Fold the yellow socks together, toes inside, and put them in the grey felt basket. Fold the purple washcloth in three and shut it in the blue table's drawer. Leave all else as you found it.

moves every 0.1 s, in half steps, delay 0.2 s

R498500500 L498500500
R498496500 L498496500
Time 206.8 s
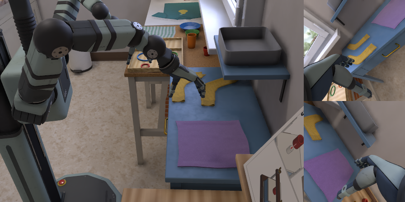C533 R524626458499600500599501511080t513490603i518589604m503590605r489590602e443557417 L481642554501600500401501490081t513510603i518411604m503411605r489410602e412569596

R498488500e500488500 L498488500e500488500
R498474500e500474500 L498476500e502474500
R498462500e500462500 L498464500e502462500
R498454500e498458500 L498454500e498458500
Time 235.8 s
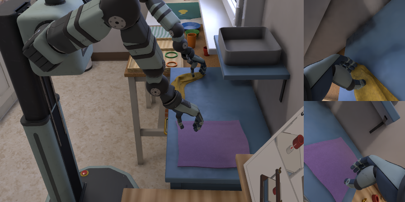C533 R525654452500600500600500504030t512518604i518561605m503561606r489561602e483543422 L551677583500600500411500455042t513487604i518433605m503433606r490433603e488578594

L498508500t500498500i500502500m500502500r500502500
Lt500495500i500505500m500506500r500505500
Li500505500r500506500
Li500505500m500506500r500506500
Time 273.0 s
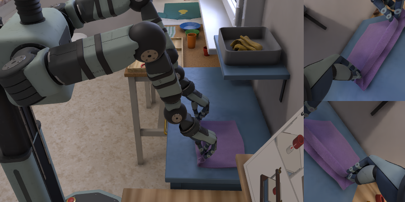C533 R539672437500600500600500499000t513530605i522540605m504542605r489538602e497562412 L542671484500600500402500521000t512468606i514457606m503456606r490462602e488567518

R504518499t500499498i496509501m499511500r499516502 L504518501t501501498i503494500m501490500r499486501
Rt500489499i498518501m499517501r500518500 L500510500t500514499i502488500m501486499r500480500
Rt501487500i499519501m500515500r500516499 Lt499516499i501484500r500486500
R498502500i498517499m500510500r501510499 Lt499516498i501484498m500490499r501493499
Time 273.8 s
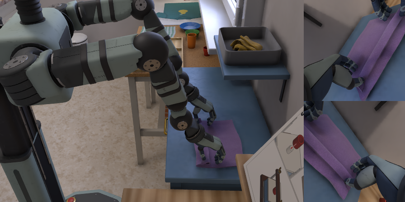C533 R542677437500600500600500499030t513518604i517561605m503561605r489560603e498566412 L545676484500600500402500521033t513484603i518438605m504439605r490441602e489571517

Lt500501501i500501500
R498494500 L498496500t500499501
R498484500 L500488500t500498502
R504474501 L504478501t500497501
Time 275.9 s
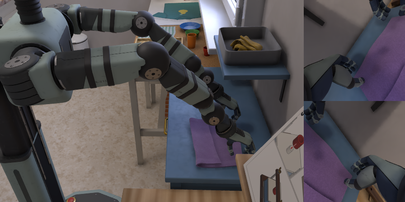C533 R566674437500600500600500502030t513518604i517561605m503561605r490560603e498574415 L567674484500600500402500518030t513482605i518439605m504439605r490439602e489584508

R498514501500498498500 L498510500
R498510501 L496508499
R500506500 L496508499
R500508500
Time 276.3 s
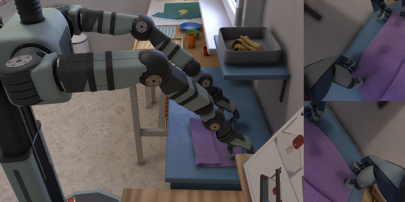C533 R566679438500600500600500505030t513518604i517561605m503561605r490560603e498579415 L567677485500600500401500515030t513482605i518440605m504439605r490439602e489587508

R498510500 L496508499
Rt500504500i500497500m500496500r500496500 Lt500496500i500503500m500503500r500503500
Rt501505500i500495500m500495500r500494500 L496510499t500495500i500505500m500505500r500504500
Rm500495500 Lt500495500r500504500
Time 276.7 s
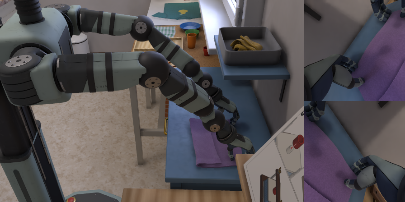C533 R567680438501600500600499505031t512517604i517561605m503561605r490560603e498580415 L567678485501600500401500515030t513482605i518440605m504439605r490439602e489587508

Rt501505500i500495500m500495500r500494500 Lt500494500i500505500m500505500r500504500
R500510500t501505500i500495500m500495500r500494500 L498510501t500494500i500505500m500505500r500504500
Rt500506500i500495500m500495500r500494500 Lt501494500i500505500m500505500r500504500
Rt501501500i500495500m500494500r500494499 Lt501493499i500506500m500505500r500504500
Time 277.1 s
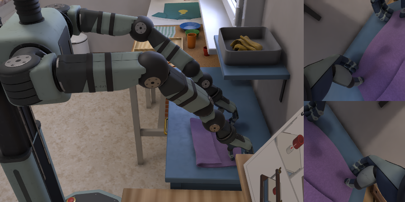C533 R566680438500600500600500505023t512519605i517555605m503555605r490553603e498580416 L567677484500600500401500515021t512479605i518445605m504445605r490444602e489588508

Ri500495500m500494500r500494499 Lt500493499i500506500m500505500r500504500
R499508498i500495500m500494500r500494500 Lt500493499i500506500m500505500r500504500
Ri500494500m500494500r500495500 Li500506500m500505500r500504500
Ri500494500m500494500r500495500 Lt500495500i500506500m500505500r500504500
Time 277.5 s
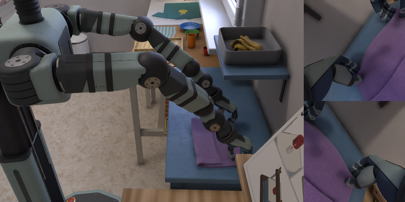C533 R567680438500600500600500505016t512519605i517549606m503548606r490546602e498580416 L567678485500600500401500515010t512473605i518451606m504451605r490449602e489588508

Ri500494500m500494500r500495500 Lt500495500i500507499m500505500r500504500
Ri500493498m500494499 Lt500494500i500507498m500505500r500504500
R496510499t501508499i500496499m500498499 L494510501t500497499i500506498m500506499r500504500
Rt501515497i500495498m500497498 Lm500507499r500504500
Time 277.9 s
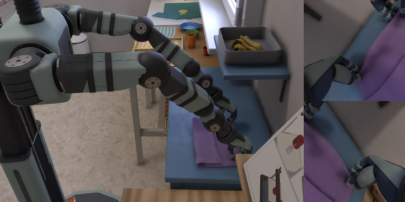C533 R567680438500600500600500505010t512519605i517543606m503541606r489540602e498580415 L567677485501600500401501515003t512471605i518456606m504455606r490454602e489588508

Rt502522494i499494497m501496497 L496510501t501491497m500503498r500506500
Rt502521494i499492496 Lt501484495i499508497m500503497
Ri499491496 Lt502477492i498511495m500505496
hold
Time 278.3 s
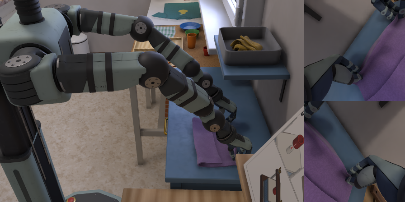C533 R566680438500600500600500505002t512524604i517539605m503539605r489538602e498580415 L567677484501600500401501515002t512472605i518458606m503458606r490459602e489588508

Rm500495498 Li499512495
hold
hold
Rt503518494m500495497 Lt501479492
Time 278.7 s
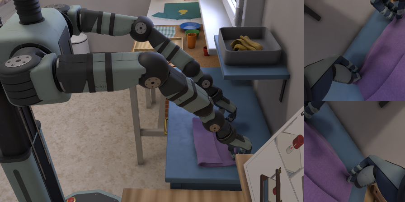C533 R566680438500600500600500505001t512525604i515540605m504539605r489538602e498580416 L567677485500600500401500515000t513469605i519458606m502457605r490462602e489588508

R499504498 L494506499i494510496
R495498497 L492500500
R491488496i502490496m501495498 L487490501
R482474496 L481474504i500512495
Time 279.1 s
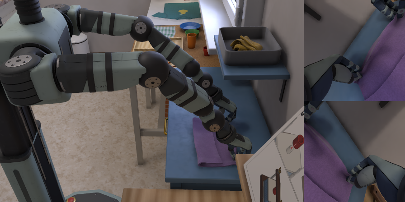C533 R566680438500600500600500505001t511526604i515540605m503538605r489538602e498580416 L567677485500600500401500515000t513469605i521459605m503459605r490462602e489587508

R474464498t503518494i501489495 L473464502
R464466498 L463466501
R457472498 L456472502
R453478499m501495497 L451476501m501505498
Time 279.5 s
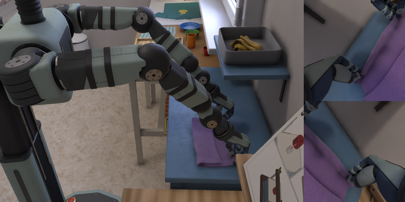C533 R562674438501600500600499505000t513526604i518539605m503538605r489538602e498570413 L562672485500600500401500516000t513468605i521459605m502458605r490462602e490575512

R451486501t501518494 L449484500t501479492
R449498500 L451498501
R451510501 L452510503
R455518500 L454516501
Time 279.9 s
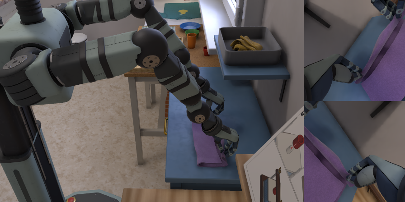C533 R552670437501600500600499505000t513527604i518540605m502537605r489538602e497562412 L552667484500600500401500516000t514469605i521459605m503459605r490462602e489566515

R461522501 L459520500
R469524501 L469524501m501505498
R480524499t501517495i499491496m501497498r500501500 L477524501t501480492i495509496m501504498r499499500
R486520499t500508497i500500499m501505500r499507500 L485518501t500491496i496501499m500496500r499493501
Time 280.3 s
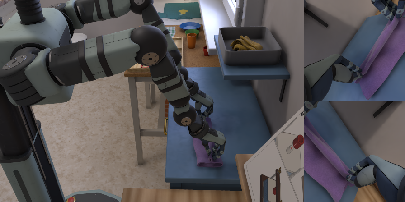C533 R544673437501600500600499505000t513527604i518540605m502537605r489538602e497562412 L543671485500600500401500516000t514468605i521459605m503459605r490462602e488566516

R492512500t499497500i500513502m500516501r499515501 L492512500t500506499i498489501m500487501r499484502
R496506499t498491500i499516500m500518501r500520500 Lt500514500i500483501m500484501r500480500
R498502500t499489501i498519500m501520501r500516500 Lt501516500i499482499m501486500
Ri498516498m502516499r501509499 L500502500t500511500i499484498m501486499
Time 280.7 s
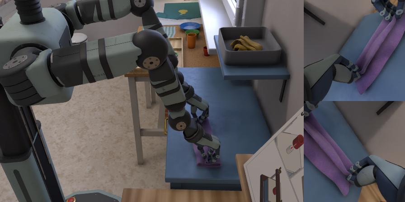C533 R540677438500600500600500505007t513527604i519546606m503546605r489548603e498565413 L540675485500600500401500516004t512470604i518453606m503452605r489452603e489568516

Rt500497500i497513498m502512498r501504500 Lt500504500i499489498m501489499r500496500
Rt500498500 Li499493499m500491500
Ri500500501m500504500r500501500
Rt500505500i501500502m499503501 Lt500499500i500499500m500498501
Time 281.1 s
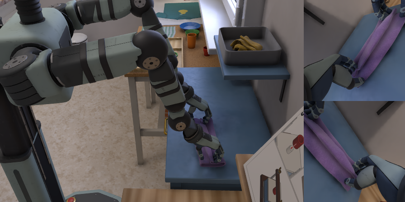C533 R540677437500600500600500505033t513519604i516565604m504564604r490561602e498565413 L540675485500600500401500516034t513483605i517436604m504437604r489440602e489568516

Rt501511498i501496501m499498501 Li500501501
Rt501517496i501493499m499495500 Li500502501m500501501
Rt501516496i500491499m500494500 Li500503501m500501501
R498492500t500509497i500494499r500499500 L498494500i500504501m500502501
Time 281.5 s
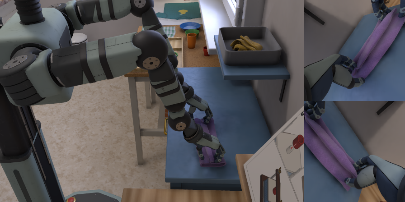C533 R540677437500600500600500505027t513525604i517564605m504566605r489561602e498565413 L540675485500600500401500516035t513482605i517434604m504435605r489439602e489568516

R498480500t500502500i500498500r500498500 L498486500i500504500m500502500
R498466500t499497502i500501501r500497500 L491476504i501504500m500503500
R498456501t499482504i501503501m500500501r500501500 L481468510499500498500
R498462501t499483503 L460474523497502493500
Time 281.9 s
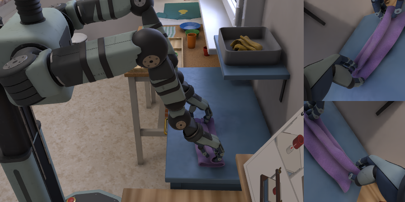C533 R541674437501600500600500505011t514536601i517557604m504561604r489560602e497561412 L540673485500600500401500516032t513482605i517438605m504437605r489439602e488565517

R498482500 L455488524497504493500
Ri500501500 L476498513499502496500
hold
Li500499500
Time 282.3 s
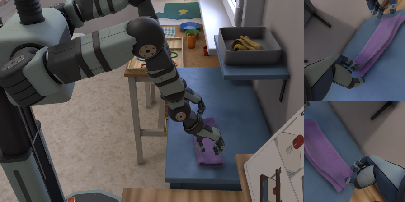C533 R540668438501600500600499505028t512519604i518560605m504561605r489561602e496557411 L533668489504600499402504518030t513482605i518440605m504439605r489439602e487560522

hold
hold
Rt500497500i500503500m500503500r500503500 L507498496
R498498500t500493500i500507500m500506500r500506500 L517498490
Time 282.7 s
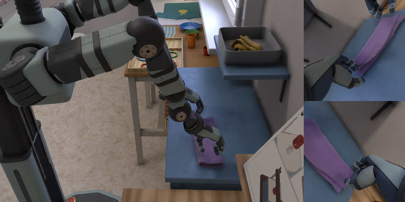C533 R541668437500600500600500505030t512518604i518560605m504561605r489561602e496557411 L533668489504600499402505517030t513482605i518439605m504439605r489439602e487560522

R498496500t500492500i500508500m500507500r500507500 L514498491500502498500
R498496501i500505500 L500498498499502496500
R496498501 L467500519498504491500
L431502539496506489500
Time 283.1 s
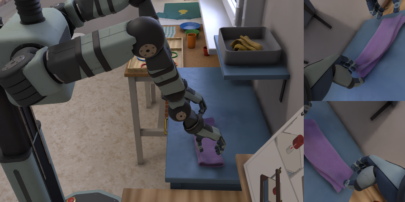C533 R541667437500600500600500505042t512512604i518567605m504567606r489567602e496556411 L536668487505600499402505518030t513482605i518439605m504439605r489439602e487561521

L412502551497506487500
L407504552495506486500
L412506549495508488500
L415508548496508489500e483544578
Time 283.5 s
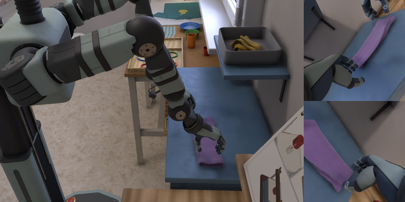C533 R540667438500600500600500505045t512510604i518568605m504569605r489569602e496556411 L521668496514599496404514522030t513482605i518439605m504439605r489439602e485560531

L420506545496506489500e469572606
L419506547496506489500e456590609
R498496501e500500498 L428512545497506487500e450598591
R494494499e498494500 L443528540495504485500e440608578
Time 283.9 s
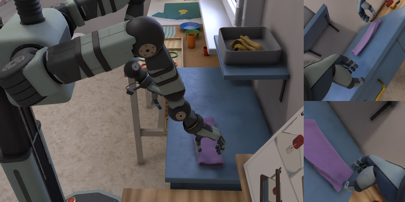C533 R540667438500600500600500505045t512510604i518568605m504569605r489569602e496556411 L503669506522597493406523526030t513482605i518439605m504439605r489439602e479573551

R492488498500502500500 L464546532494502482500e428608569
R489480502500504500500 L490564524494500480500e429604547
R485474503500504500500 L508578518495498478500e437604522
R484474500500504500500 L517582514494496480500e449598500
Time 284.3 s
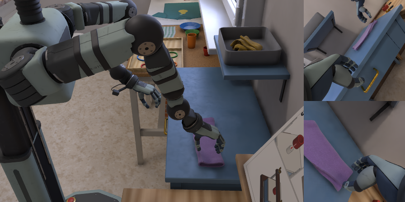C533 R539665438501600500600500504045t512510604i518568605m504569605r489569602e495554412 L494677514532594489410534527030t513482605i518439605m504439605r489439602e464596565

R485476501502504500500 L516576512494496482500e455586489
R490482500 L511554507495498486500e466562488
R494490501500502500500 L505534503498498491500e475540492
L504516501e486518497
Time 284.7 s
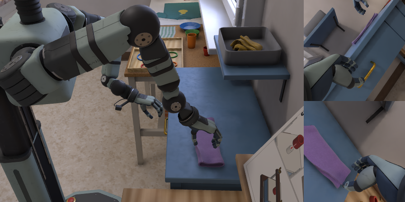C533 R536660438500600500600500501045t512510604i518568605m504569605r489569602e493549411 L498693517546588487415547523030t513482605i518439605m504439605r489439602e455613564

hold
hold
hold
L502506499
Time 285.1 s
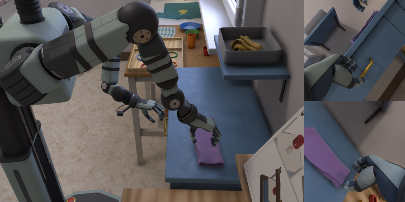C533 R536659438500600500600500501045t512510604i518568605m504569605r489569602e493549412 L499696518548587487416550523030t513482605i518439605m504439605r489439602e453616564

L507516497
L514528495
L518536492
L519540490
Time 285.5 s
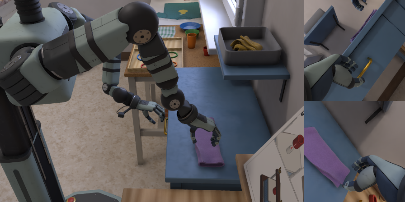C533 R536659438500600500600500501045t512510604i518568605m504569605r489569602e493549412 L500700518548587487416550523030t513482605i518439605m504439605r489439602e453618561

L518538494
L505530495
R498500500 L488524497i499503500
L465512500m500501500
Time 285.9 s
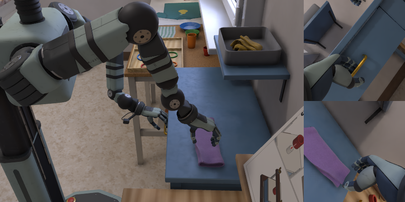C533 R536659438500600500600500501045t512510604i518568605m504569605r489569602e493549412 L504706516548587487416550522032t513482605i518436606m504438606r489439602e454622557

L442506503i500507500
L421506504i500509499m499503499r501501499e457518517
L411504503500500500500i500511499e441520523
L404502506i500512498e433518523
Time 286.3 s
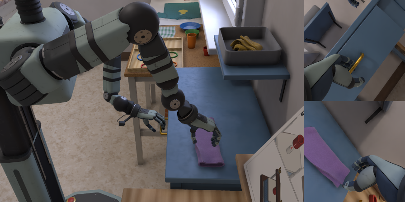C533 R536659438500600500600500501045t512510604i518568605m504569605r489569602e493549412 L495709517548587487416550522034t513482605i517433606m503438606r489438603e449626557

L406502504i500512498m500503499e431516521
L406502504i500512498e430514518
L406502506i500512498e428510516
L406500504m501501500e429508512
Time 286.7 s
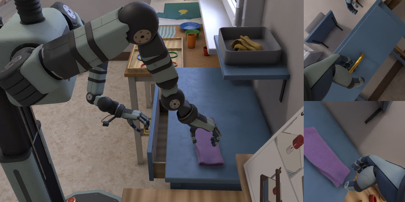C533 R536659438500600500600500501045t512510604i518568605m504569605r489569602e493549412 L477709518548587487416550522031t513482605i517436605m503440605r490439602e435630562

L408500505i500512498m501500500e433508507
L417502505m501499500e437504506
L429502504e439502504
L448502502m500498501e456500502
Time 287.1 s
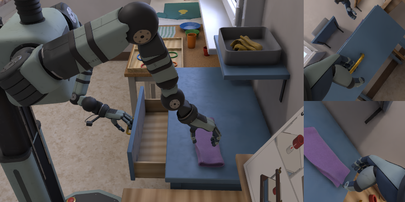C533 R536659438500600500600500501045t512510604i518568605m504569605r489569602e493549412 L461709519548587487416550522029t513482605i517439605m504441605r490439602e424631563

L465500502i501509498e473498502
hold
L490502500
Li500506499
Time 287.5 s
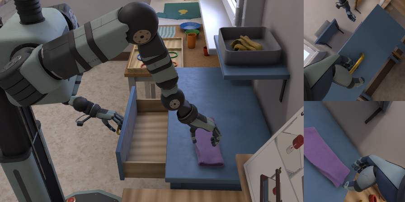C533 R536659438500600500600500501045t512510604i518568605m504569605r489569602e493549412 L452709519548587487416550522029t513482605i518442605m504439606r490439602e414631564

L492500498i499505499
hold
L492496498i499505499
L492490500i500504500e491490510
L485476503e483480519
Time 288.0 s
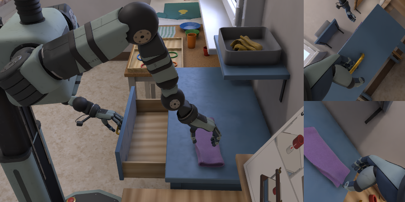C533 R536659438500600500600500501045t512510604i518568605m504569605r489569602e493549412 L452709519548587487416550522029t513482605i518442605m504439606r490439602e414631564

L480458506t500501500i500503499r500499500e479466530
L478438507500504502500t500505500i500501499m500496500r500496500e478448542
L486420509500508502500t500508500i500493500m500492500r500492500
L498408508501512502500i500489501
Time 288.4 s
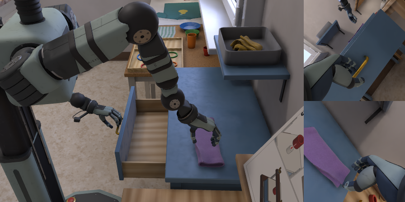C533 R536659438500600500600500501045t512510604i518568605m504569605r489569602e493549412 L449700520547587487416549523030t513483605i518443605m504438606r490438602e410624570

L509404506501512502500i500491500
L533420498502510509500
L560438488503506513500
L583454479505502515500
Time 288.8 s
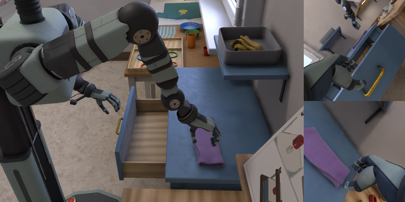C533 R536659438500600500600500501045t512510604i518568605m504569605r489569602e493549412 L451681521542589484416545531045t513489605i518432605m504431606r490431602e412605581

L597464472506502518500
R499502498 L601472466506500518500
R499504498 L599476464506498518500e542502498
R499508498 L598482460504496517500e556516489
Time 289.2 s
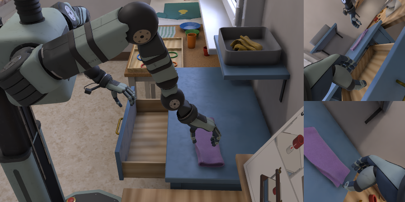C533 R536659438500600500600500501045t512510604i518568605m504569605r489569602e493549412 L469673517531594488412534533046t513490605i518431605m504431606r490431602e415598584

R499510498 L597488455505494515500e574522483
R500512498 L598492451505494514500
R500512498 L598494451505492514500
R499512498500498500500 L597494453505492514500
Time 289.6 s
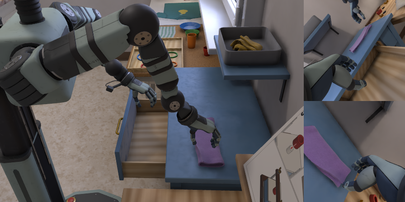C533 R536661438500600500600500501045t512510604i518568605m504569605r489569602e494550412 L493669506519598492407520530046t513490605i518431605m504431606r490431602e433601580

R499512498 L599494454505492514500e618504436
R499512498 L597494453506490516500e612506426
R499512498 L597494453505490515500e602502415
R502514499 L593496456505492514500e586496416
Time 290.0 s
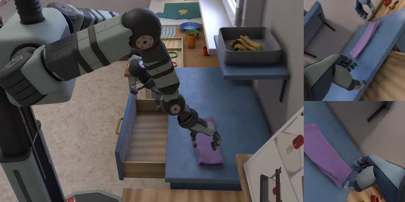C533 R536664438500600500600500502045t512510604i518568605m504569605r489569602e494553412 L516667496509600497403510524046t513490605i518431605m504431606r490431602e459603567

R504516499 L588500459505494512500e571496416
R513520499 L578510465502496509500e552500428
R519524496 L564520474501498504500e534506442
R519520498 L544520486
